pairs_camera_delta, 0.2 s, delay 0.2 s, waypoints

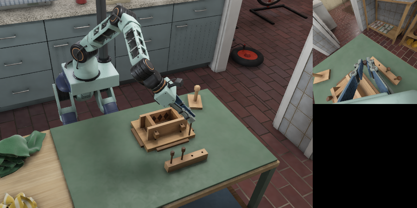R 135 49 1242, 66 62 43, -7 62 -78, 14. Base. Camera 1017, 6 -77 -63

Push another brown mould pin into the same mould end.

position x=-17 y=-63 z=+47 rotation rx=+0.6 ry=-1.2 rz=+0.5 grip=-7 | base forward=+0 left=+0 turn_left=+0.0
